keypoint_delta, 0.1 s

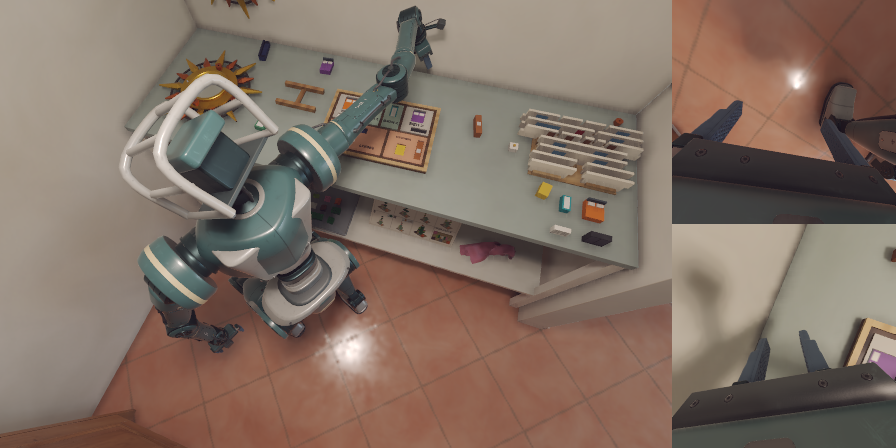R 294 883 1055, 44 88 14, 27 2 -96, 42. L -546 1502 112, 0 100 -1, 69 1 72, 110. Base. Camera 1796, -5 91 40, 100 5 0

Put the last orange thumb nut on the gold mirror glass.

R500500500 L500500500 B446476500
